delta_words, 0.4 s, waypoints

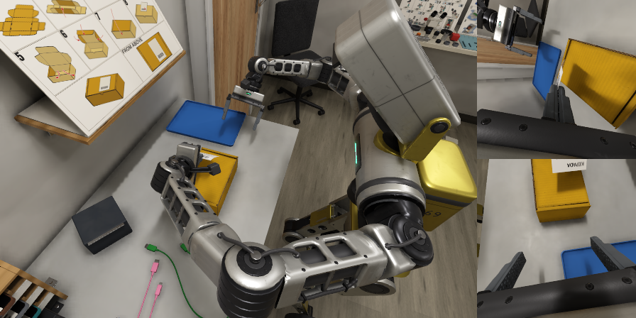R 33 635 737, -28 81 -52, -95 -18 24, 110. L -91 577 503, 20 58 79, -14 82 -56, 0. Base. Camera 770, 3 75 66, 100 -5 0

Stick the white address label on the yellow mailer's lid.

R right 0 L right 15 down 24 away 15 cw 3
